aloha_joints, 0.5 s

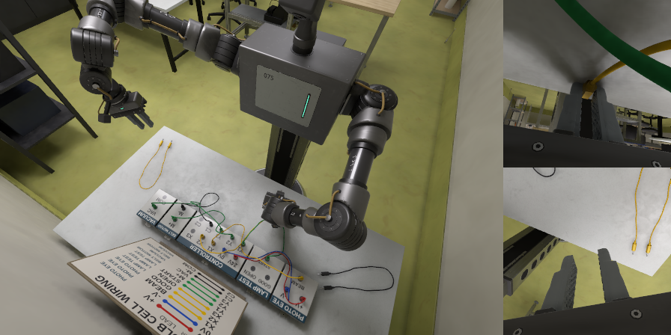R joints 139 57 -132 112 -80 39 108, 407 -396 349, -19 21 -96, 50 -82 -27, 26. L joints 81 10 -135 103 -39 26 -171, 249 104 16, -69 -12 -71, 16 -99 0, 13. Torso joints 797. Base. Camera 708 188 946, -48 -24 -84, -50 87 3
[1.409, 0.179, -2.351, 1.803, -0.681, 0.448, -2.984, 0.11, 2.419, 0.987, -2.299, 1.962, -1.389, 0.682, 1.879, 0.23, 0.797, 0.000, 0.000, 0.000]

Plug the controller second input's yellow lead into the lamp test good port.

[1.594, 0.254, -2.285, 2.037, -0.784, 0.380, -2.820, 0.00, 2.418, 0.988, -2.299, 1.963, -1.388, 0.680, 1.881, 0.23, 0.797, 0.000, 0.000, 0.000]
